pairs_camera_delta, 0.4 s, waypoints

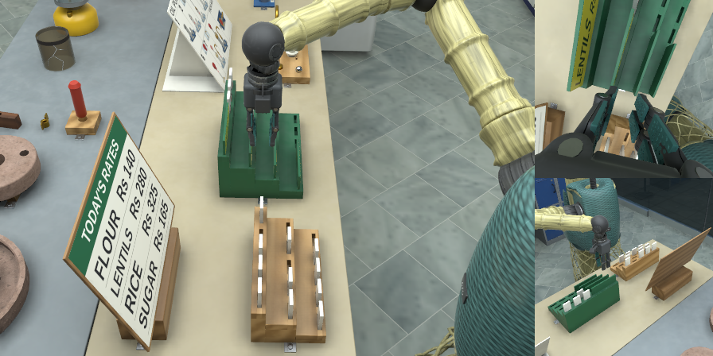R -11 -101 1321, -1 73 69, 100 1 1, 30. Camera 1027, 2 -73 -68

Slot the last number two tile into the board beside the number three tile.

position x=+22 y=+108 z=-97 rotation rx=-0.4 ry=+0.0 rz=+0.0
